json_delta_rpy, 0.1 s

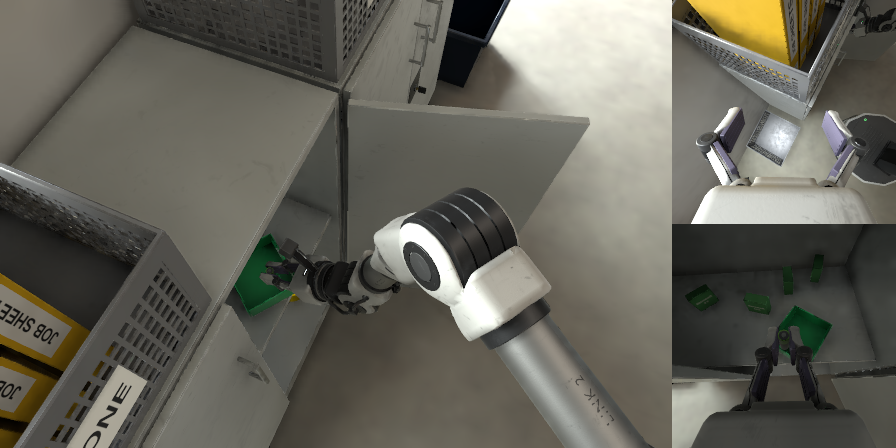R 698 -380 639, 82 13 -56, 15 -99 -1, 12. L 589 222 1134, 48 -48 -73, -81 -56 -17, 96. Camera 382 -147 1540, 27 -38 -89, -84 -55 -2

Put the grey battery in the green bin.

{"right": {"position": {"x": 9.2, "y": -3.4, "z": -20.2}, "rotation": {"roll": -0.3, "pitch": 0.2, "yaw": -0.5}, "grip": 0.08}}
